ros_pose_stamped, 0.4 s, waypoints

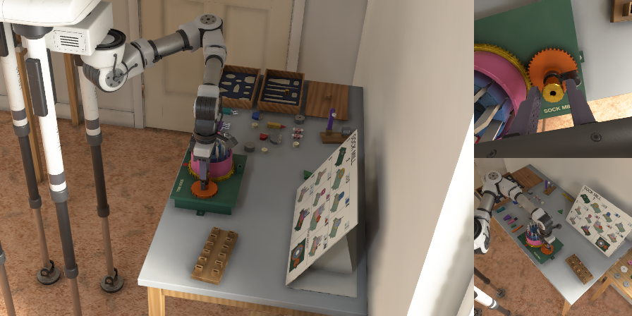R 568 -106 124, 0 0 -100, -1 -100 0, 33. Base. Camera 841 -1561 1272, -10 80 -59, 99 16 5
pose: {position: {x: 0.5681, y: -0.1057, z: 0.1244}, orientation: {x: 1.000, y: -0.004, z: 0.001, w: 0.000}}
gripper: {position: 0.0330}
base: {forward: 0.0000, left: 0.0000, turn_left: 0.000}

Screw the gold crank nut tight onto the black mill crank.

pose: {position: {x: 0.5682, y: -0.1055, z: 0.1245}, orientation: {x: 0.908, y: 0.420, z: -0.002, w: 0.002}}
base: {forward: -0.0001, left: 0.0000, turn_left: 0.000}
